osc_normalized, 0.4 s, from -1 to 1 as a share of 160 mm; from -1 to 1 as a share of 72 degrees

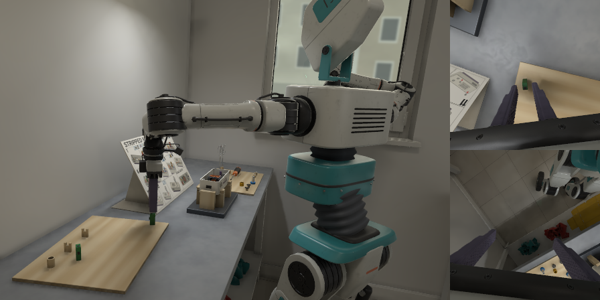R 319 -320 309, 0 0 -100, 0 100 0, 128. L 391 458 77, 0 -1 -100, -95 32 0, 32. Base. Camera -560 860 486, 79 -57 -20, -58 -82 6

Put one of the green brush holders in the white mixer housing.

[0.000, 0.000, 0.000, 0.000, 0.000, 0.000, -1.00, -0.002, -0.003, -0.108, 0.000, 0.000, -0.043, 0.49, 0.000, 0.000, 0.000]
